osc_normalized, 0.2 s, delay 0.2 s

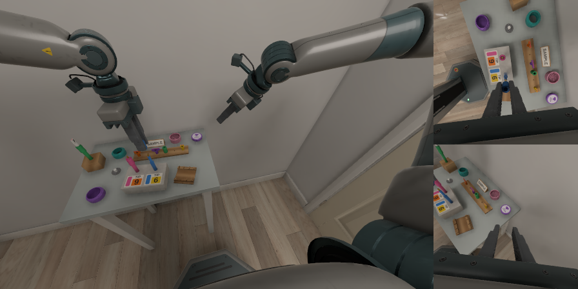R 576 -155 201, 43 36 -83, 64 -76 0, 32. L 510 139 189, 0 0 -100, 99 -12 0, 18. Base. Camera 133 -20 528, 67 -16 -72, -24 -97 0

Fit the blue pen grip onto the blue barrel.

[0.000, 0.000, 0.000, 0.000, 0.000, 0.000, 0.49, 0.000, 0.000, -0.107, 0.000, 0.001, -0.014, 1.00, 0.000, 0.000, 0.000]
